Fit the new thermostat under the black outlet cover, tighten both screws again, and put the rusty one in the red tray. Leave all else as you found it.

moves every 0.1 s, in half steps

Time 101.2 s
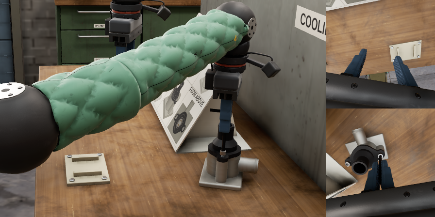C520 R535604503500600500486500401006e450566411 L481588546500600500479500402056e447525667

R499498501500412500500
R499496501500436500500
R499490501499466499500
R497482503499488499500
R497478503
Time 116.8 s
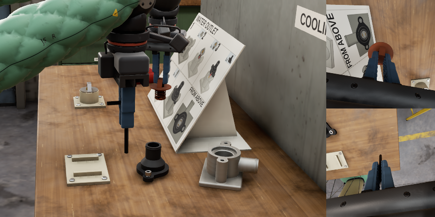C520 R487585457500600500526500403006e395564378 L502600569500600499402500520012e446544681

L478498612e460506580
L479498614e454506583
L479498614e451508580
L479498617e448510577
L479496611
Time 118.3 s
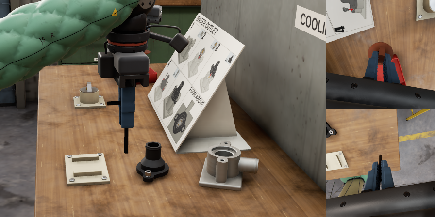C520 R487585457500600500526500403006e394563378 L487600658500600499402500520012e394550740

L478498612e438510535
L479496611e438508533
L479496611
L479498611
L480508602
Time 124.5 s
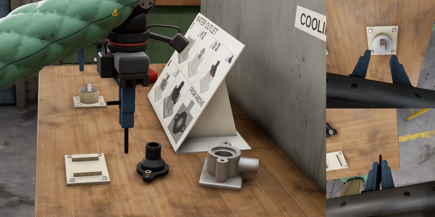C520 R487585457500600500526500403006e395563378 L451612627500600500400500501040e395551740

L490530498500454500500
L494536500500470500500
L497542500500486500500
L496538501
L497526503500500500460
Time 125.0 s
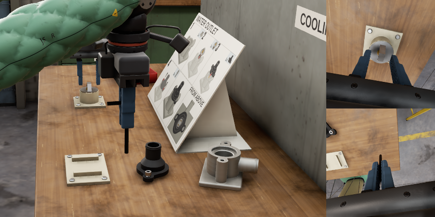C520 R487585457500600500526500403006e395563378 L451622626500600500402500482040e396556740

hold
L497502500
hold
hold
L499498501
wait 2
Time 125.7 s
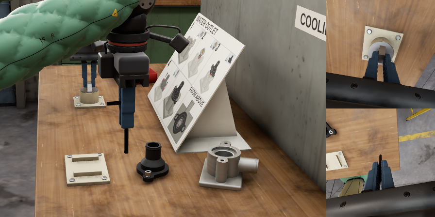C520 R487585457500600500526500403006e395563378 L451623626500600500401500483012e396557740

L499482501
L499462501e501478499
L499430499
R496496501 L502408493
L517408468500502500500
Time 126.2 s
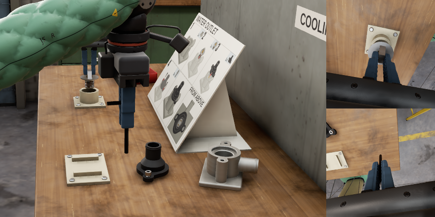C520 R487585457500600500526500403006e394563378 L451610626500600500401500483012e396551739

L534426439500506500500e567460449
L549460417500508500500e591472428
L558484406500508500500e599484418
L558498401500508500500e600496411
L557496402499508499500e592498411
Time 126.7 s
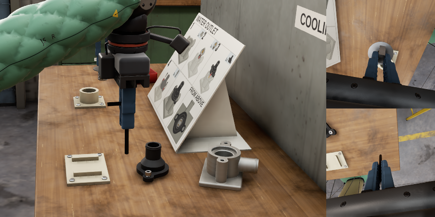C520 R487585457500600500526500403006e395563378 L464601604499600501401499489012e417543721

L554496405499508499500e583498410
L555496403499508499500
L557498402499510499500
L558498401499510499500
L558498404499508499500
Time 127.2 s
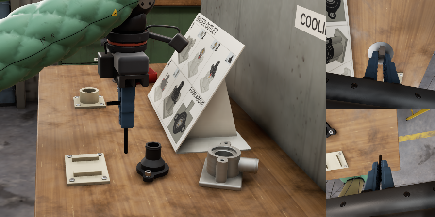C520 R487585457500600500526500403006e395563378 L479601578499600500400499497012e437543697

L558498404499508499500e560504397
L557496405499508499500e556504392
L558496404500508497500e552506391
L560496405500508497500e546510390
L561496404499510499500e542512386
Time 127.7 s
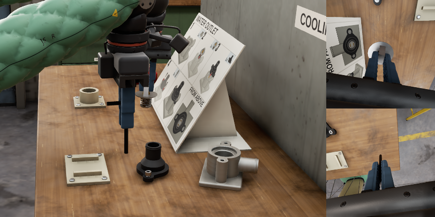C520 R487585457500600500526500403006e395563378 L495601552499600501400499504012e450543671

L565496405499510499500e536512386
L569496413499508499500
L575496416499508499500
L579498423500508497500
L588498430500510497500
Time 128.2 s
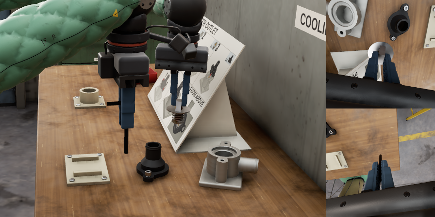C520 R487585457500600500526500403006e395563378 L515601528499600500401499513012e457545642

L595496441499510499500
L593498450497508497500
L583502457499506496500
L553516476500504497500
L526526490
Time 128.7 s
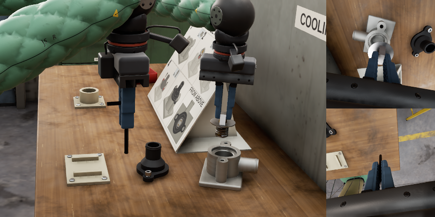C520 R487585457500600500526500403006e395563378 L536603515499600500402499519012e459549616

L508520503
hold
hold
hold
hold
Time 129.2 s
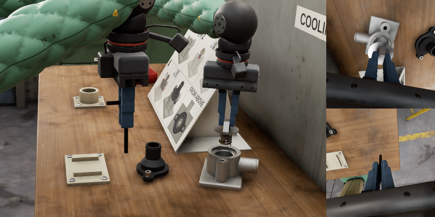C520 R487585457500600500526500403006e395563378 L537606515500600500402500519012e459550616

hold
L497524503
L497550503
L497556503
L497542503
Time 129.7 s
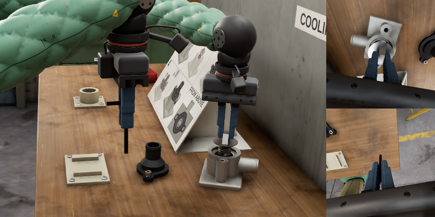C520 R487585457500600500526500403006e395563378 L538614515500600500402500519012e459555616

L497530503
L497520503
L496512501
L497510503
L499504501
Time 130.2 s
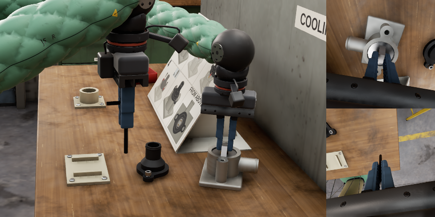C520 R487585457500600500526500403006e395563378 L537620515500600500402500519012e460558616

L499502501
hold
hold
L497496503
hold
hold
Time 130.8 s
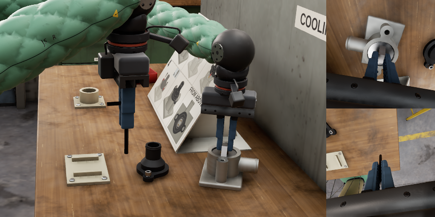C520 R487585457500600500526500403006e395563378 L537620515500600500402500519012e460558616

hold
L496494501
hold
hold
L497496503
hold
L497496503500500500524
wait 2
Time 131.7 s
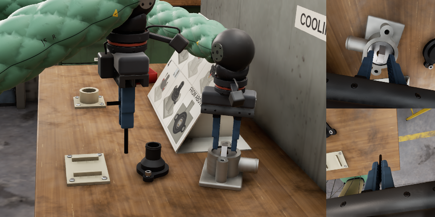C520 R487585457500600500526500403006e395563378 L537620515500600500402500519035e460558616

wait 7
L496496501
hold
L496496501
hold
hold
L496468501
L493442501499494499500
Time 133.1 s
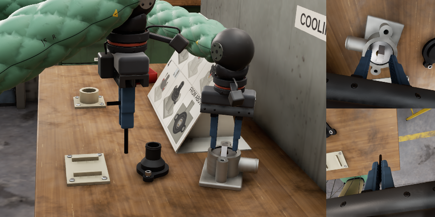C520 R487585457500600500526500403006e395563378 L537618515499600500402499519036e460557616

L474440502499472499500
L455460504500450500520
L443478506501436501500
L440490506501432501500
L437498506500430500500
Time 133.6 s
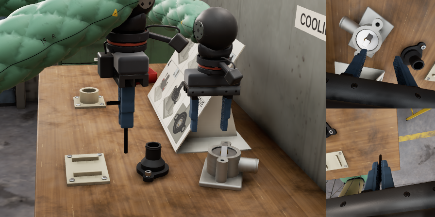C520 R487585457500600500526500403006e395563378 L527609516500600500403500476056e459550624

L437498506500430500500
L439496504499430501500
L439496504499430501500
L438498503500430500500
L436496504501430501500
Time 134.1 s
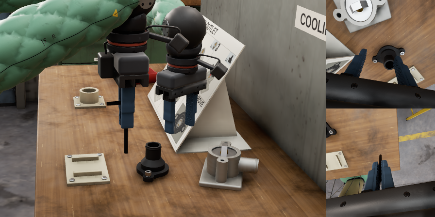C520 R487585457500600500526500403006e395563378 L511610516501600500436500423056e458546633

L439496504500432503500
L445498505499436501500
L457508504500452500500
L473516503500472500500
L486514502500486500500
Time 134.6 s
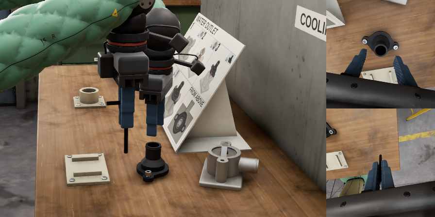C520 R487585457500600500526500403006e395563378 L499612517500600500479500402056e458543637

L496504501
hold
hold
L497518503
L497540503500502500500
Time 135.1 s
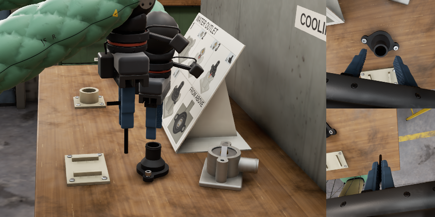C520 R487585457500600500526500403006e395563378 L499614517500600500481500402056e458544637

L496550501
L497542500
L497534500
L499522501
L497510503
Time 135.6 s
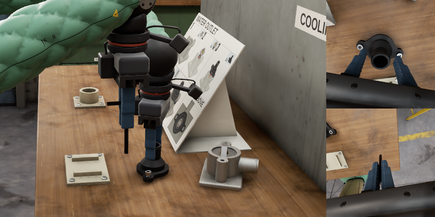C520 R487585457500600500526500403006e395563378 L499625517500600500480500402056e459550636

hold
hold
L497496500500500500460
L497496500500500500460
L497496500500500500460
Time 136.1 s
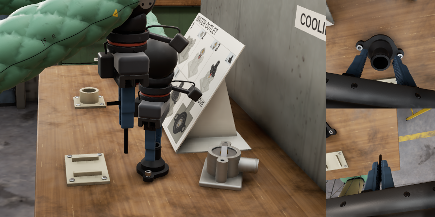C520 R487585457500600500526500403006e395563378 L499625517500600500480500402041e459551636

L497496503500500500460
L497496503500500500466
hold
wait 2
L499468501
L499438501
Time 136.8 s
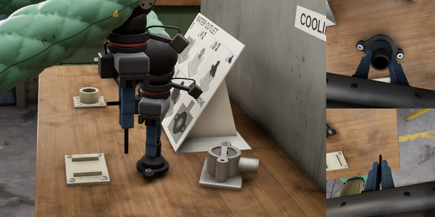C520 R487585457500600500526500403006e395563378 L499622517500600500480500402033e459550636

L504406502
L514392501
L543396499
L572420496
L595452494
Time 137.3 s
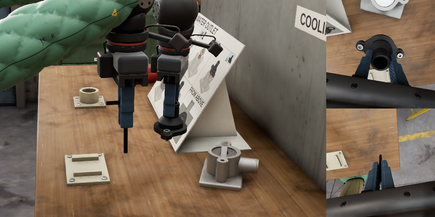C520 R487585457500600500526500403006e395563378 L510599516499600500480500402033e457539633

L606474495
L605488496
L596490496
L577492498
L551494499
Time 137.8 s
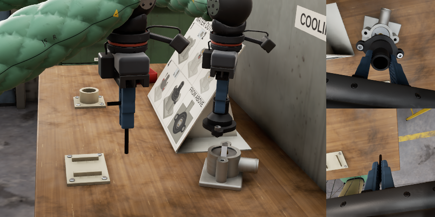C520 R487585457500600500526500403006e395563378 L535597515499600500480500402033e458542618

L525496501
hold
hold
hold
L499526501
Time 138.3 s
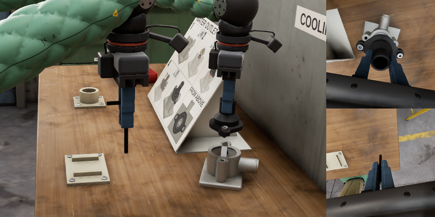C520 R487585457500600500526500403006e395563378 L537597515500600500480500402033e458542615

L499552501500498503500
L499558501
L499540501
L496526501
L494516503
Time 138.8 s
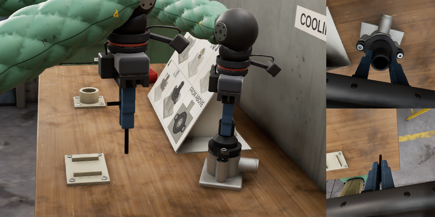C520 R487585457500600500526500403006e395563378 L537610514499600500481500402033e459549615

L494510503
L497508503
L499504501
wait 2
L497500503500500500518
hold
